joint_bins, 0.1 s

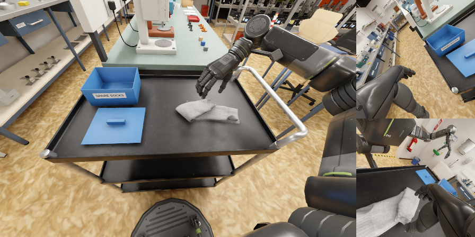R joints 117 57 -97 81 141 -89 -78, 493 -266 937, -2 12 -99, -25 96 12, 80, tips 15 -1 124, 21 94 126, 4 94 126, -13 95 121, -28 95 107. L joints 130 81 -75 113 -86 95 -152, 424 378 1054, 0 0 -100, -100 9 0, 96, tips 15 13 123, 21 -104 125, 4 -107 126, -12 -107 122, -28 -104 102. Torso joints 158. Base. Head -16 40. Camera 175 -23 1229, 59 -21 -78, -26 -96 5

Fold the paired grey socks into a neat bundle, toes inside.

127 128 128 129 128 129 127 210 128 130 128 128 128 128 128 127 128 128 127 128 128 127 128 128 128 128 128 128 128 128 255 128 128 128 128 128 128 128 128 128 128 128 128 128 128 128 128 128 128 128 128 128
